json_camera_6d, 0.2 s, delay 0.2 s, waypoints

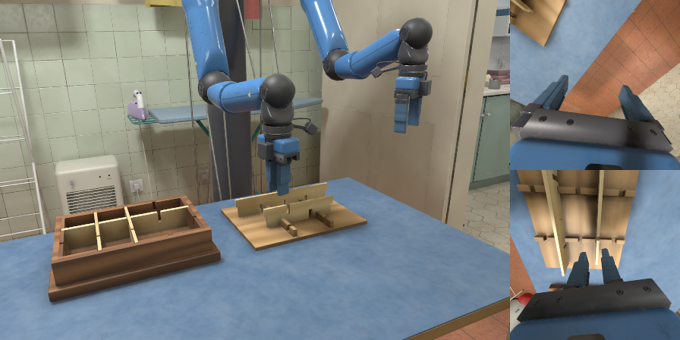R 54 41 918, 2 95 31, 60 23 -77, 26. L 397 -119 1021, 3 95 31, 62 -26 74, 94. Camera 1252, -3 -95 -31
{"right": {"position": [0.054, 0.041, 0.918], "rotation": [0.802, -0.200, 0.562, 0.597, 0.232, -0.768], "gripper": 0.026}, "left": {"position": [0.397, -0.119, 1.021], "rotation": [-0.787, -0.172, 0.593, 0.617, -0.262, 0.742], "gripper": 0.094}}

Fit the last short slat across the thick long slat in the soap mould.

{"right": {"position": [0.104, 0.041, 0.934], "rotation": [0.910, -0.155, 0.385, 0.414, 0.273, -0.869], "gripper": 0.026}, "left": {"position": [0.397, -0.119, 1.021], "rotation": [-0.782, -0.174, 0.598, 0.622, -0.260, 0.738], "gripper": 0.094}}
